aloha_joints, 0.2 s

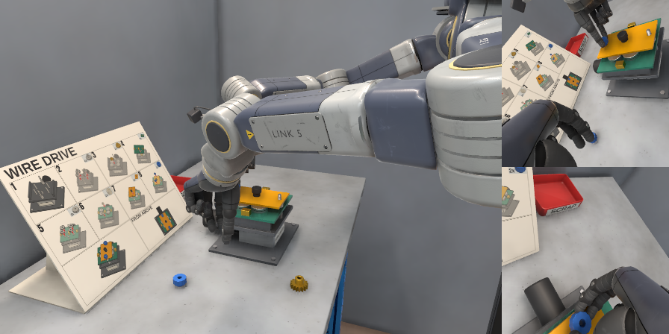R joints -3 66 -72 58 39 -103 118, 546 -4 138, -10 20 -97, 43 -87 -23, 20, tips 17 29 125, 24 63 125, 6 64 125, -10 40 62, -21 39 56. L joints 78 81 -104 102 93 -44 -27, 452 269 171, 0 0 -100, -71 70 0, 31, tips 15 -24 125, 24 -70 125, 6 -70 125, -10 -40 66, -22 -39 59. Torso joints 680. Base. Camera 194 794 486, 34 -88 -33, -93 -36 0
[1.365, 1.406, -1.815, 1.778, 1.628, -0.766, -0.463, 0.33, 0.015, -0.024, 0.125, 0.024, -0.070, 0.125, 0.006, -0.070, 0.125, -0.010, -0.040, 0.066, -0.022, -0.039, 0.059, -0.050, 1.144, -1.254, 1.015, 0.677, -1.796, 2.058, 0.20, 0.017, 0.029, 0.125, 0.024, 0.063, 0.125, 0.006, 0.064, 0.125, -0.010, 0.040, 0.062, -0.021, 0.039, 0.056, 0.680, 0.000, 0.000, 0.000]

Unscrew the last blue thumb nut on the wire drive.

[1.364, 1.405, -1.815, 1.777, 1.628, -0.766, -0.464, 0.33, 0.015, -0.024, 0.125, 0.024, -0.070, 0.125, 0.006, -0.070, 0.125, -0.010, -0.040, 0.065, -0.021, -0.039, 0.059, 0.074, 1.142, -1.351, 1.175, 0.674, -1.623, 1.639, 0.05, 0.017, 0.049, 0.118, 0.023, 0.056, 0.123, 0.006, 0.055, 0.122, -0.010, 0.040, 0.059, -0.021, 0.039, 0.054, 0.680, 0.000, 0.000, 0.000]
